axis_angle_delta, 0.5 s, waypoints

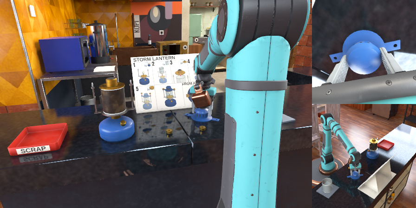R 568 -362 830, 0 0 -100, -86 -50 0, 67. Camera -83 282 1224, 80 -48 -36, -53 -85 -3

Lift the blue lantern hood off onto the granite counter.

position: 0.0 0.0 -0.1; rotation: 0.18 0.98 0.00 0.2; gripper: 9.1
